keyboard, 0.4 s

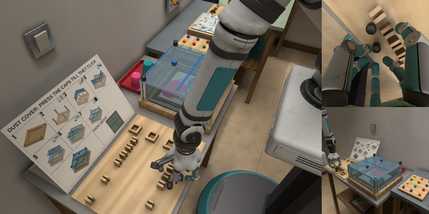R 72 726 375, 0 100 0, 48 0 88, 32, tips 0 -25 147, 66 -21 152, 14 20 147, -14 19 146, -23 -8 147. Base. Camera 777, 0 73 68, 100 0 0

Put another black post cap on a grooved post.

> f6 w1 e1 index 9 -3 -3
